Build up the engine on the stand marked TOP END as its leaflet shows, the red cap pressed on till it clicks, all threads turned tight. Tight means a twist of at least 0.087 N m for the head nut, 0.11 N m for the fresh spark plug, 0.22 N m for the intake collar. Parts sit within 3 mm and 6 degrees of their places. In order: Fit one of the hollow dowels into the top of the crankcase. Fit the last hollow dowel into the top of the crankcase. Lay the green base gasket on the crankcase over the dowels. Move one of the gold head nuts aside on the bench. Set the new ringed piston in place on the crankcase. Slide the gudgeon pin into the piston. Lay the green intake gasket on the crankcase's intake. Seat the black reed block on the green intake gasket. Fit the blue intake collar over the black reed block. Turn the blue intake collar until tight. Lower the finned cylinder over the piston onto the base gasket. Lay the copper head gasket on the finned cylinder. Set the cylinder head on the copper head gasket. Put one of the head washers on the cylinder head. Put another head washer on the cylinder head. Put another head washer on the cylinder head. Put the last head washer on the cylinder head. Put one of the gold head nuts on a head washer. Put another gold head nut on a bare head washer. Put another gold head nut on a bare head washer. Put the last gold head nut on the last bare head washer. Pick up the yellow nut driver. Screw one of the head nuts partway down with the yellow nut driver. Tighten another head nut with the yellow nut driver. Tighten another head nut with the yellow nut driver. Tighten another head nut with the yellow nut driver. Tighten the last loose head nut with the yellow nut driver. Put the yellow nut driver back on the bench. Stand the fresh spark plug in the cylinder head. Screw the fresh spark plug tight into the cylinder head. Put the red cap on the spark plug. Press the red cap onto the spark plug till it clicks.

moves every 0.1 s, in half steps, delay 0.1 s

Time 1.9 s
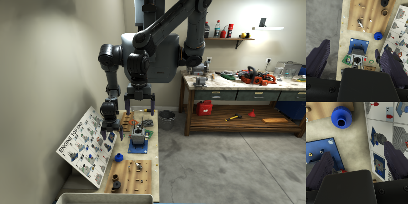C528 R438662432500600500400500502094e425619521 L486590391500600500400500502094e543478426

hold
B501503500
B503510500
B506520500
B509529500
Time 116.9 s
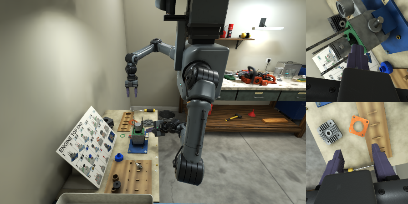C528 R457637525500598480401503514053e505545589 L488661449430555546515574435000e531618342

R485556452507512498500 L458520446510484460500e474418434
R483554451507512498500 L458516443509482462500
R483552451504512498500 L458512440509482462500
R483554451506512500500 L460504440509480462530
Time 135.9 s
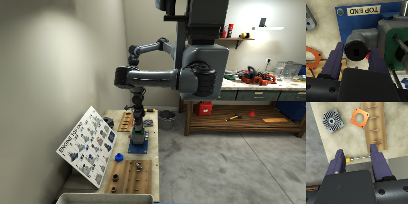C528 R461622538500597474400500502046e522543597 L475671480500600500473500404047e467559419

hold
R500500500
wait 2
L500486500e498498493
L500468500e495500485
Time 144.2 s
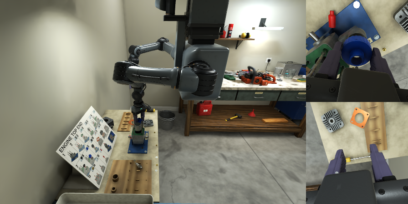C528 R461622538500597474400500502046e522543597 L475663480500600500572500569053e467553418

hold
L500508500501500496500
L500518500
L499522499503500497500
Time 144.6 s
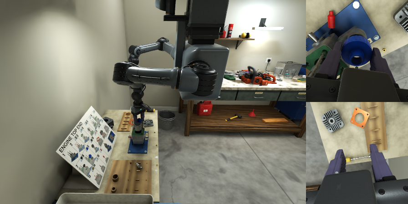C528 R461622538500597474400500502046e522543597 L475664480501600500572499569053e467554418

L500520500503500497500
L499514499504498496500e497522483
L500510500504500496500e497526480
L500506500e498518487
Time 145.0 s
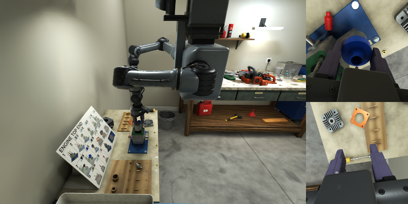C528 R461622538500597474400500502046e522543597 L474668479504600503572495570053e466558416

L500504500
L501502501
L503500503
L503500503
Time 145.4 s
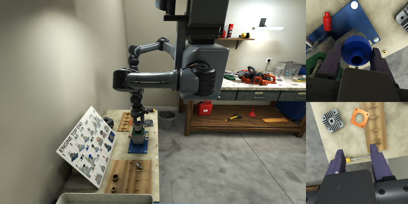C528 R461622538500597474400500502046e522543597 L475669480504600503572495569053e466561414

L503500503
L503500503499500501500
L503500503497500503500
L503502503496500504500
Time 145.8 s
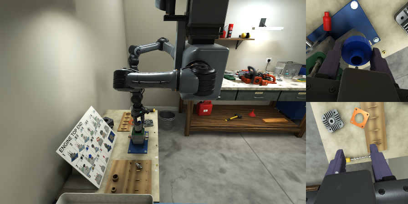C528 R461622538500597474400500502046e522543597 L475669480503600502572496569053e466561415

L501502501496500504500e503510506
L500502500e501518499
L499502499e500516494
L499504499e500510497
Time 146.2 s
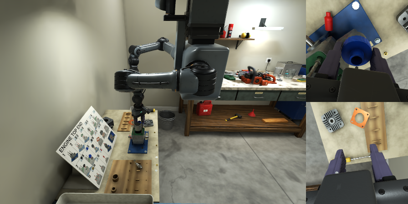C528 R461622538500597474400500502046e522543597 L475669480501600500572500569053e467563417

L500506500e500508497
hold
hold
L500502500
hold
